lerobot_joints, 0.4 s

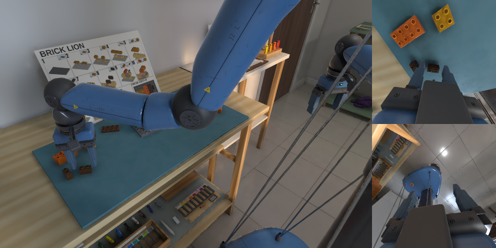R joints 12 -30 132 0 -102 0, 246 -251 92, 0 0 -100, -21 -98 0, 94. L joints 53 16 78 0 -94 -63, 356 574 43, 0 0 -100, -19 -98 0, 45. Torso joints 806. Camera -216 516 539, 74 -34 -58, -41 -91 2
{"right_j1.pos": 11.8, "right_j2.pos": -29.9, "right_j3.pos": 131.6, "right_j4.pos": -0.3, "right_j5.pos": -101.7, "right_j6.pos": 0.0, "right_grip.pos": 100, "left_j1.pos": 52.5, "left_j2.pos": 15.6, "left_j3.pos": 78.5, "left_j4.pos": 0.2, "left_j5.pos": -94.1, "left_j6.pos": -63.3, "left_grip.pos": 48, "t1.pos": 805.9}

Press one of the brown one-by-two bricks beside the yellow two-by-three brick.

{"right_j1.pos": 11.9, "right_j2.pos": -29.9, "right_j3.pos": 131.6, "right_j4.pos": -0.3, "right_j5.pos": -101.7, "right_j6.pos": 0.0, "right_grip.pos": 100, "left_j1.pos": 52.5, "left_j2.pos": 15.6, "left_j3.pos": 76.0, "left_j4.pos": 0.2, "left_j5.pos": -91.6, "left_j6.pos": -63.3, "left_grip.pos": 48, "t1.pos": 805.9}
